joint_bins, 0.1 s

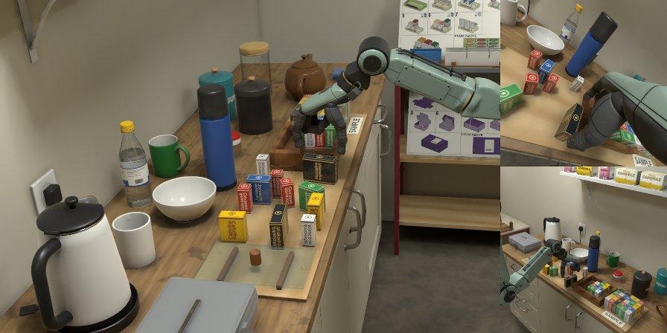R joints 6 0 116 -11 -78 15, 570 -73 107, 4 -2 -100, 92 -39 4, 62, tips 19 0 148, 19 111 150, 8 52 90, -14 48 80. Torso joints 786. Camera 599 1454 776, 9 -90 -42, -99 -5 -9

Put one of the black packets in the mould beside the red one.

127 127 125 128 132 129 138 128 128 128 128 128 128 128 128 128 128 128 128 128
